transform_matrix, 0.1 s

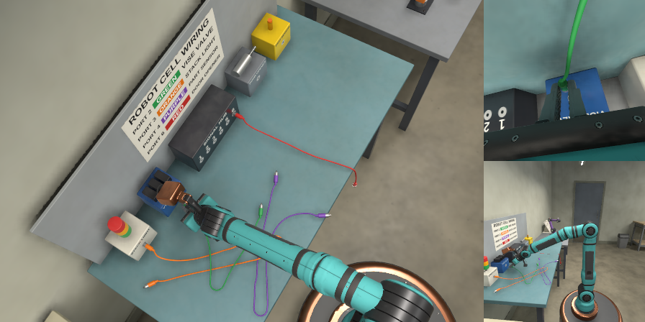R 748 -51 866, 70 -12 -70, 16 99 -1, 13. Camera 236 185 2381, 26 -28 -92, -87 -48 -10
matrix: -0.692 0.161 0.703 0.748 0.109 0.987 -0.119 -0.051 -0.713 -0.005 -0.701 0.866; gripper: 0.013

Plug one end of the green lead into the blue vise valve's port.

matrix: -0.705 0.066 0.706 0.751 0.046 0.998 -0.048 -0.041 -0.708 -0.001 -0.706 0.876; gripper: 0.000
